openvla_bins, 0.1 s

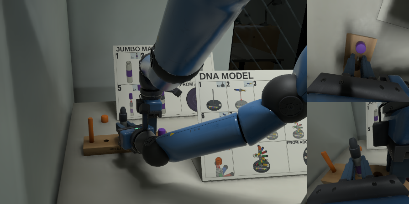R -94 78 904, -46 -20 87, 89 -15 44, 20. L -9 99 932, -2 93 36, 19 35 -91, 20. Base. Camera 469, 2 -93 -36

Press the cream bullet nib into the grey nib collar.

128 128 128 128 128 128 29 128 128 128 128 128 128 0 128 128 128
